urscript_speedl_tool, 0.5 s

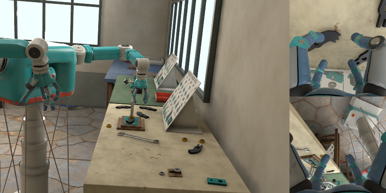R -362 343 1239, 8 96 27, -52 -19 83, 118, tips 0 -98 106, 99 0 106, 0 33 123, -33 0 124. L 7 467 1847, 0 100 1, -78 0 62, 67, tips 0 40 123, 40 0 123, 0 -40 123, -39 0 123. Base. Camera 549, 2 23 97, 100 -8 0

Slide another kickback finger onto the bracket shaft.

speedl(in_tool([0.000, 0.000, 0.000, 0.00, 0.00, 0.00]), a=5) # right
rq_move(17) # right
set_thumb([0.000, 0.000, 0.000]) # right
set_index([0.000, 0.000, 0.000]) # right
set_middle([0.000, 0.000, 0.000]) # right
set_ring([0.000, 0.000, 0.000]) # right
speedl(in_tool([0.005, -0.014, 0.095, -0.01, 0.01, 0.00]), a=5) # left
rq_move(121) # left
set_thumb([0.000, 0.000, 0.000]) # left
set_index([0.000, 0.000, 0.000]) # left
set_middle([0.000, 0.000, 0.000]) # left
set_ring([0.000, 0.000, 0.000]) # left
set_base([0.000, 0.000, 0.000])
